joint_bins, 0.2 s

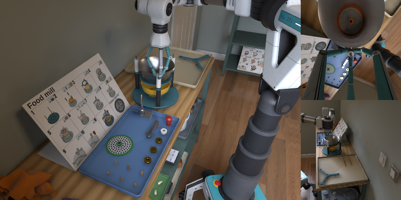R joints 79 62 -79 114 -94 94 83, 421 -235 191, -1 0 -100, -85 52 0, 17, tips 0 -15 199, 12 7 199, -14 7 200. Torso joints 456. Base. Camera 574 624 717, -11 -79 -61, -99 13 1

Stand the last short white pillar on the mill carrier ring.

128 128 128 128 128 128 128 25 128 125 129 133 131 130 123 130 130 128 128 128 128
